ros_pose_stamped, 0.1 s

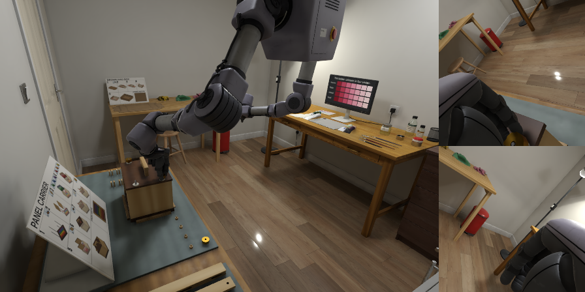R 463 -328 231, 17 -27 -95, 57 -76 32, 12, tips 15 34 124, 22 60 125, 5 61 126, -11 40 66, -27 38 60. L 308 406 189, 0 0 -100, -53 85 0, 16, tips 19 -31 124, 22 -63 125, 5 -62 124, -12 -43 56, -28 -40 51. Base. Camera -397 884 669, 60 -70 -39, -75 -66 2
right_pose: {position: {x: 0.4633, y: -0.3281, z: 0.2314}, orientation: {x: 0.936, y: 0.312, z: 0.041, w: 0.157}}
right_gripper: {position: 0.0119}
right_thumb: {thumb_x: 0.0148, thumb_y: 0.0335, thumb_z: 0.1244}
right_index: {index_x: 0.0216, index_y: 0.0601, index_z: 0.1255}
right_middle: {middle_x: 0.0050, middle_y: 0.0607, middle_z: 0.1255}
right_ring: {ring_x: -0.0113, ring_y: 0.0402, ring_z: 0.0660}
right_little: {little_x: -0.0271, little_y: 0.0378, little_z: 0.0597}
left_pose: {position: {x: 0.3083, y: 0.4061, z: 0.1892}, orientation: {x: 0.275, y: -0.961, z: -0.001, w: 0.000}}
left_gripper: {position: 0.0160}
left_thumb: {thumb_x: 0.0188, thumb_y: -0.0313, thumb_z: 0.1239}
left_index: {index_x: 0.0219, index_y: -0.0627, index_z: 0.1250}
left_middle: {middle_x: 0.0050, middle_y: -0.0619, middle_z: 0.1244}
left_ring: {ring_x: -0.0118, ring_y: -0.0427, ring_z: 0.0561}
left_little: {little_x: -0.0278, little_y: -0.0405, little_z: 0.0507}
base: {forward: 0.0000, left: 0.0000, turn_left: 0.000}

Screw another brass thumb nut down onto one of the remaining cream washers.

right_pose: {position: {x: 0.4634, y: -0.3280, z: 0.2314}, orientation: {x: 0.936, y: 0.312, z: 0.041, w: 0.157}}
right_gripper: {position: 0.0121}
right_thumb: {thumb_x: 0.0149, thumb_y: 0.0333, thumb_z: 0.1244}
right_index: {index_x: 0.0217, index_y: 0.0600, index_z: 0.1255}
right_middle: {middle_x: 0.0050, middle_y: 0.0599, middle_z: 0.1256}
right_ring: {ring_x: -0.0114, ring_y: 0.0401, ring_z: 0.0655}
right_little: {little_x: -0.0274, little_y: 0.0378, little_z: 0.0598}
left_pose: {position: {x: 0.3083, y: 0.4061, z: 0.1892}, orientation: {x: 0.233, y: -0.972, z: -0.001, w: 0.000}}
left_gripper: {position: 0.0012}
left_thumb: {thumb_x: 0.0169, thumb_y: -0.0644, thumb_z: 0.1089}
left_index: {index_x: 0.0209, index_y: -0.0450, index_z: 0.1181}
left_middle: {middle_x: 0.0050, middle_y: -0.0471, middle_z: 0.1175}
left_ring: {ring_x: -0.0117, ring_y: -0.0428, ring_z: 0.0561}
left_little: {little_x: -0.0276, little_y: -0.0406, little_z: 0.0507}
base: {forward: 0.0001, left: 0.0000, turn_left: 0.000}
